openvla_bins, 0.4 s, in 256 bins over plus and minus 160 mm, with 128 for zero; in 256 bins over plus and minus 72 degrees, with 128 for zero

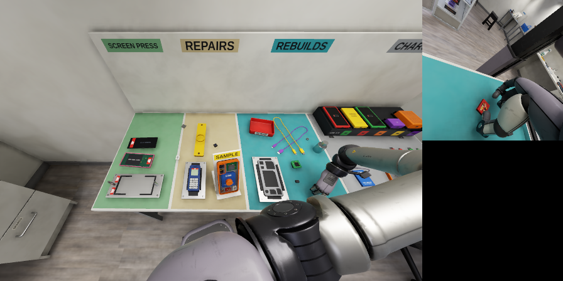R 444 217 596, 1 58 82, -65 62 -43, 18, tips 14 18 91, 14 61 92, 5 36 62, -8 34 55. Base. Head -21 55. Camera 627, 0 -57 -82

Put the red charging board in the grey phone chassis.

128 132 134 128 128 128 55 128 128 128 128 128 128 128 128 128 128 128 128 128 128 128 128 128
